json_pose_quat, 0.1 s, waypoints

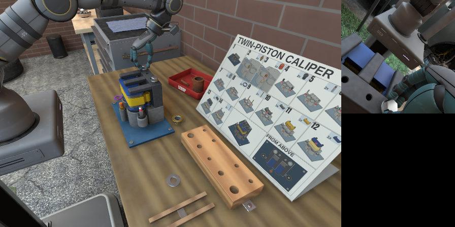R 486 52 179, 0 -1 -100, -99 16 0, 14, tips 13 25 105, 20 52 105, 5 52 105. Base. Camera 305 -563 457, 32 72 -62, 90 -43 -3
{"arm": {"position": [0.486, 0.052, 0.179], "rotation": [0.002, 0.649, -0.761, 0.001], "gripper": 0.014, "thumb": [0.013, 0.025, 0.105], "index": [0.020, 0.052, 0.105], "middle": [0.005, 0.052, 0.105]}, "base": [0.000, 0.000, 0.000]}

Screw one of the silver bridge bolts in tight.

{"arm": {"position": [0.485, 0.052, 0.179], "rotation": [0.002, 0.645, -0.764, 0.002], "gripper": 0.000, "thumb": [0.013, 0.030, 0.104], "index": [0.020, 0.050, 0.105], "middle": [0.005, 0.049, 0.105]}}
